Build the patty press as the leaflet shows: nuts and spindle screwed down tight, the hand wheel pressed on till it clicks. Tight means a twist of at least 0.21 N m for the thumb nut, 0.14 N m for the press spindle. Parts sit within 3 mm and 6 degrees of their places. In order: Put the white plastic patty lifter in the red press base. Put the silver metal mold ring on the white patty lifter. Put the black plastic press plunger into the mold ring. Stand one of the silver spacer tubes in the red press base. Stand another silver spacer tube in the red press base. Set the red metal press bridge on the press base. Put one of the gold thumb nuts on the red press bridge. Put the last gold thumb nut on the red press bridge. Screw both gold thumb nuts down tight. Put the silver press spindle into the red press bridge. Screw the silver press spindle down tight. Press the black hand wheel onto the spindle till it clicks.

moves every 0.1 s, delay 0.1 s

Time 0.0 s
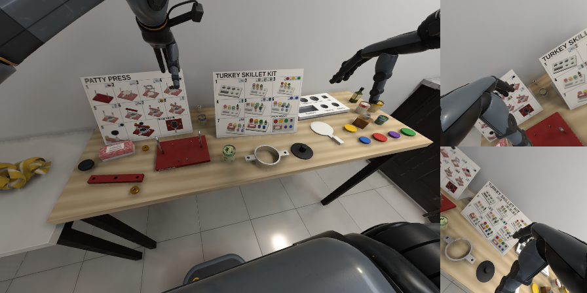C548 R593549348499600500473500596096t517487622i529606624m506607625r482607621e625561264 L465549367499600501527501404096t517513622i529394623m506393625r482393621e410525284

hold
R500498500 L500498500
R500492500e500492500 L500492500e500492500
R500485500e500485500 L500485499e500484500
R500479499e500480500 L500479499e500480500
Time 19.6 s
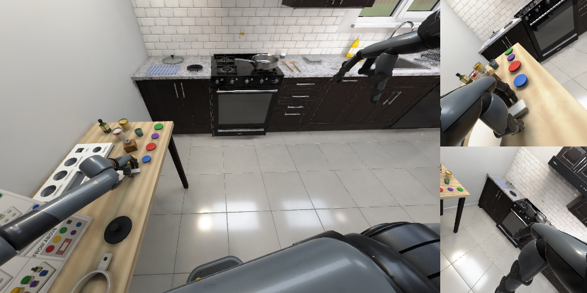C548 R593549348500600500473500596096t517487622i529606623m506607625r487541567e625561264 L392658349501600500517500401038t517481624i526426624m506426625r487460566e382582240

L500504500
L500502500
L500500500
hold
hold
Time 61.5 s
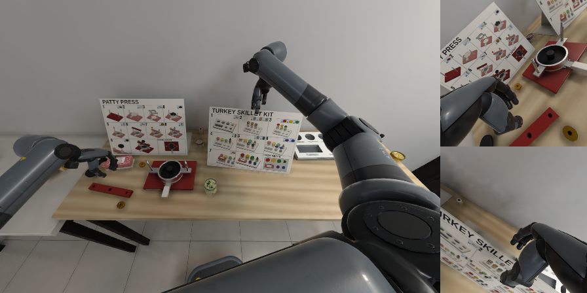C548 R542599394494588452511548587060t517508624i527585625m506585624r487540566e585568318 L385631332496598482468481407023t517473623i525433624m506433624r487460566e380582230

hold
hold
R499500500
hold
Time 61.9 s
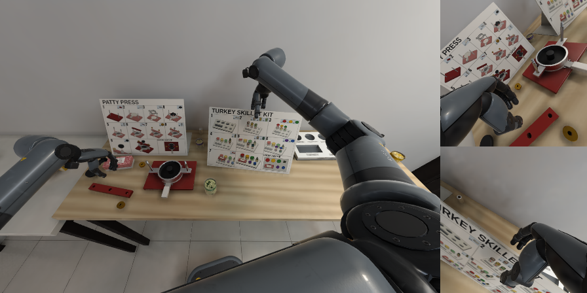C548 R542602392494588452511548587060t517508624i527585625m506585624r487540566e586569317 L385631332496598482468481407023t517473623i525433624m506433624r487460566e380582230

hold
Rt500503500i500497500m500497500
Rt500505500i500495500m500495500
Rt500505500m500495500
Rt500504500i500495500m500495500
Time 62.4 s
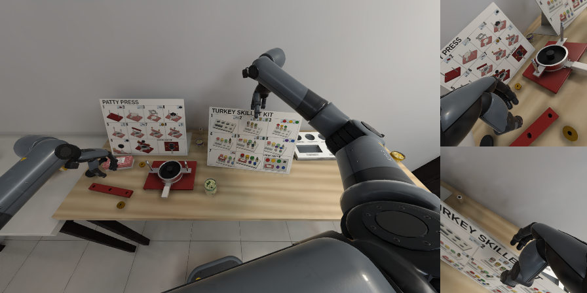C548 R542602392494588452511548587055t517511624i527582625m506583625r487540566e586569317 L385631332496598482468481407023t517473623i525433624m506433624r487460566e380582230

Rt500504500i500495500m500495500
Rt500504500i500495500m500495500
Rt500504500i500495500m500495500
Rt500504500i500495500m500495500
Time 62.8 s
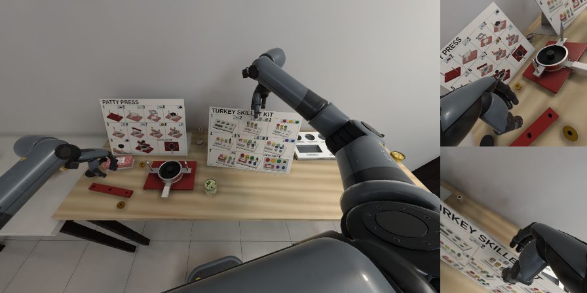C548 R542602392494588452511548587044t517516624i526576625m506576625r487540566e586569317 L385631332496598482468481407023t517473623i525433624m506433624r487460566e380582230

Rt500504500i500495500m500495500
Rt500504500i500495500m500495500
Rt500505500i500495500m500495500
Rt500505500i500495500m500495500
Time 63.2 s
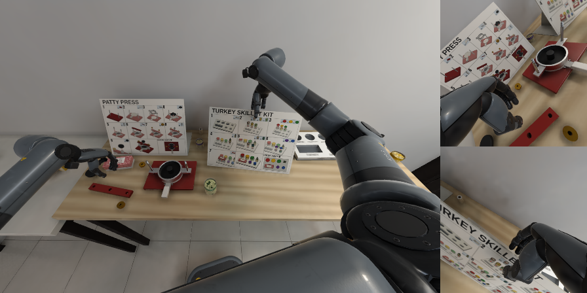C548 R542602392494588452511548587034t517520624i526570625m506570625r487540566e586569317 L385631332496598482468481407023t517473623i525433624m506433624r487460566e380582230

Rt500505500i500495500m500495500
Rt500505500i500495500m500495500
Rt500505500i500495500m500495500
Rt500505500i500495500m500495500
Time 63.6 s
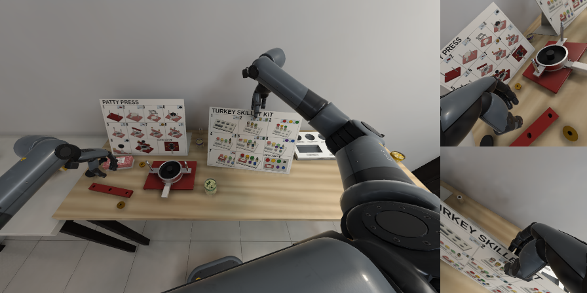C548 R542602392494588452511548587022t517526624i525564625m506564625r487540566e586569317 L385631332496598482468481407023t517473623i525433624m506433624r487460566e380582230

Rt500505500i499495500m500495500
Rt500506500i499495500m500495500
Rt500506500i499494500m500495500
Rt500500499i499494500m500495500
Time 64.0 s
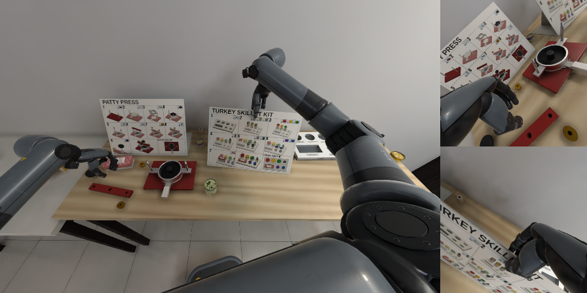C548 R542602392494588452511548587009t517531624i524557625m506557625r487540566e586569317 L385631332496598482468481407023t517473623i525433624m506433624r487460566e380582230

Rt500502499m500497500
Rt501511497i500497498m500497498r500500499
Rt502522493i499493496m500493496r500500497
Rt504532486i499488493m500489492
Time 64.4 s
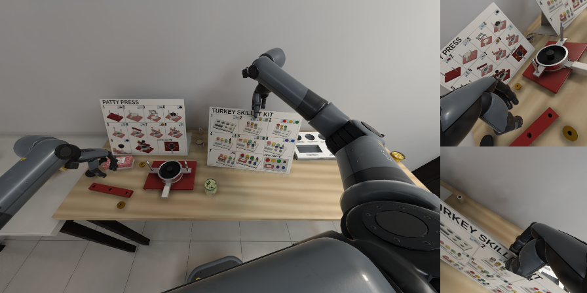C548 R542602392494588452511548587003t517533624i524552625m506553624r487540566e586569317 L385631332496598482468481407023t517473623i525433624m506433624r487460566e380582230

Rt504530486i499487494m500488493r500500497
Rt504529486i499486493r500500497
Ri499485493r500500497
Rr500500497
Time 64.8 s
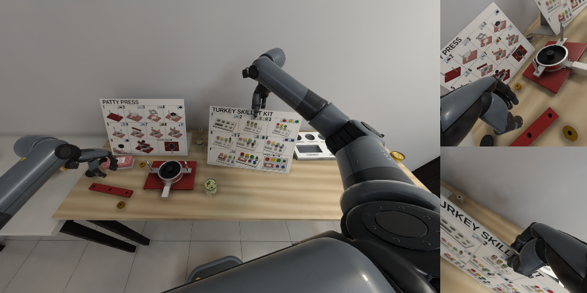C548 R542602392494588452511548587000t517538622i524552623m506552623r487540562e586569317 L385631332496598482468481407023t517473623i525433624m506433624r487460566e380582230

Rm500487493r500500497
hold
hold
Rr500501498
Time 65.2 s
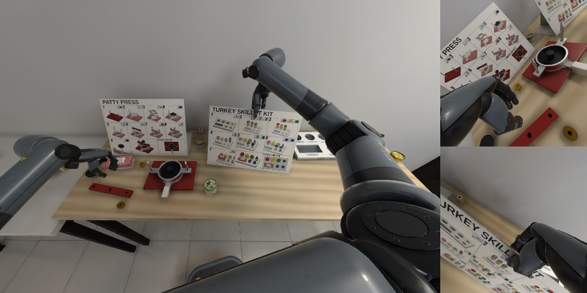C548 R542602392494588452511548587000t517538622i524552624m506552623r487540559e586569317 L385631332496598482468481407023t517473623i525433624m506433624r487460566e380582230

hold
hold
Rr500502499
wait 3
R500493494
R499486488
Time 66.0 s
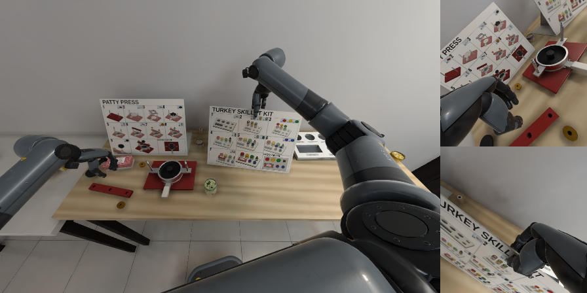C548 R542602392494588452511548587000t517539622i524552624m506552623r486543556e586569317 L385631332496598482468481407023t517473623i525433624m506433624r487460566e380582230

R498479485500501500500
R498474484e510488497
R499472486e512477498
R503473489e513474496
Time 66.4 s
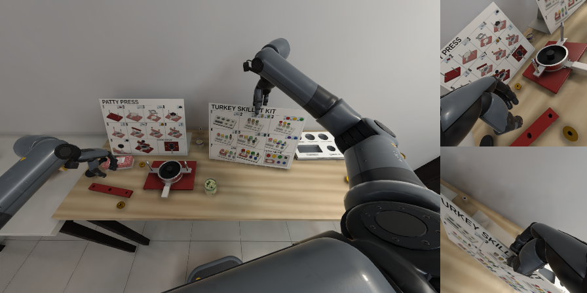C548 R541593386493588453512548587000t517538623i524552624m506551623r486543556e590566315 L385631332496598482468481407023t517473623i525433624m506433624r487460566e380582230

R512483487499502500500e516484491
R521494483499505500500e522492484
R526499481499505501500
R527499481500505501500
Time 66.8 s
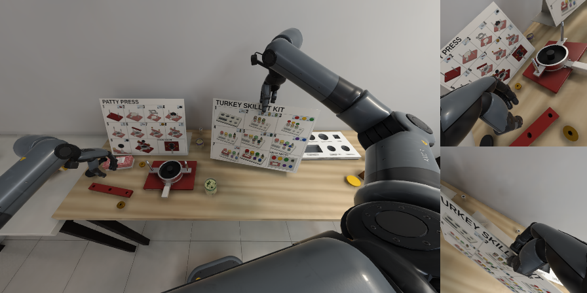C548 R549587378491588453516548586000t517538623i524552624m506551623r486543556e601558308 L385631332496598482468481407023t517473623i525433624m506433624r487460566e380582230

R525499480500505500500
R524499480499505500500
R524499480499505500500
R524499481499505500500
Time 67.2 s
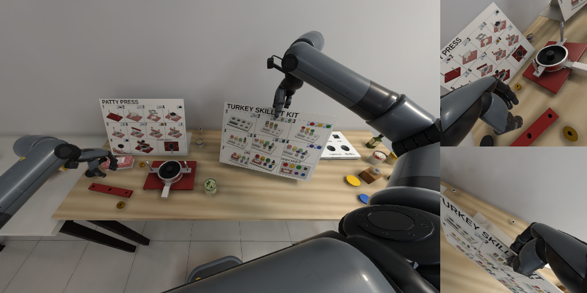C548 R560587370487588454523548585000t517538623i524552624m506551623r486543556e611554297 L385631332496598482468481407023t517473623i525433624m506433624r487460566e380582230

R525499481499505500500
R526499480499505500500
R526499479499505500500
R524499480499505500500e509466468
